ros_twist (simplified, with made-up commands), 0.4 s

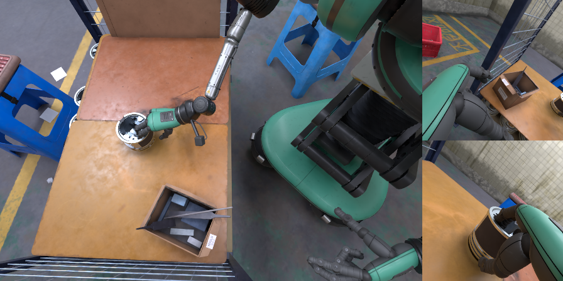R 523 -466 432, 41 -28 -87, 72 -49 50, 52, tips 15 14 124, 22 83 125, 6 79 125, -10 40 66, -21 39 60. L 410 58 606, 13 -87 -48, -99 -16 1, 96, tips 15 12 123, 23 -106 124, 6 -106 125, -10 -40 66, -21 -39 59. Camera 565 -120 1092, -25 -28 -93, -73 69 -1

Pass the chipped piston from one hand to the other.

right_twist: {linear: {x: -0.036, y: 0.129, z: -0.001}, angular: {x: -0.01, y: 0.01, z: -0.40}}
right_gripper: {position: 0.049}
right_thumb: {thumb_x: 0.000, thumb_y: 0.000, thumb_z: 0.000}
right_index: {index_x: 0.002, index_y: -0.006, index_z: 0.000}
right_middle: {middle_x: 0.000, middle_y: 0.000, middle_z: 0.000}
right_ring: {ring_x: 0.000, ring_y: 0.000, ring_z: 0.000}
right_little: {little_x: 0.000, little_y: 0.000, little_z: 0.000}
left_twist: {linear: {x: 0.001, y: 0.000, z: -0.001}, angular: {x: 0.00, y: 0.00, z: 0.00}}
left_gripper: {position: 0.096}
left_thumb: {thumb_x: 0.000, thumb_y: 0.000, thumb_z: 0.000}
left_index: {index_x: 0.000, index_y: 0.000, index_z: 0.000}
left_middle: {middle_x: 0.000, middle_y: 0.000, middle_z: 0.000}
left_ring: {ring_x: 0.000, ring_y: 0.000, ring_z: 0.000}
left_little: {little_x: 0.000, little_y: 0.000, little_z: 0.000}
